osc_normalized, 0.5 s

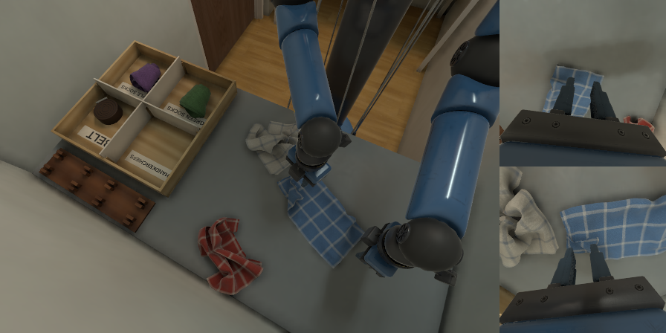R 415 33 95, -1 0 -100, 37 93 -1, 28. L 515 244 119, -1 0 -100, 97 -24 -1, 30. Base. Camera 665 47 731, -31 -22 -93, -49 87 -4

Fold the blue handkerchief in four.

[0.072, 0.048, -0.020, -0.002, 0.001, 0.095, 0.41, 0.206, -0.143, -0.137, 0.008, 0.018, -0.135, 0.36, 0.000, 0.000, 0.000]
